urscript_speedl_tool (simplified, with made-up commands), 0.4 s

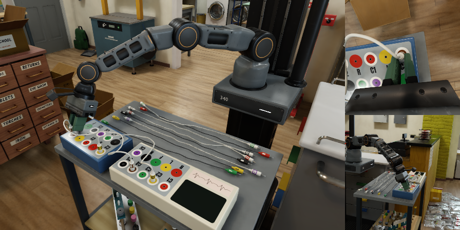R -324 453 651, -29 88 -37, -80 -1 60, 11. Base. Camera 1372, 0 53 85, 100 -1 0

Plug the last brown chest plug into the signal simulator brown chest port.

speedl(in_tool([0.000, 0.000, 0.000, 0.00, 0.00, 0.00]), a=5)
rq_move(184)
set_base([0.000, 0.000, 0.000])
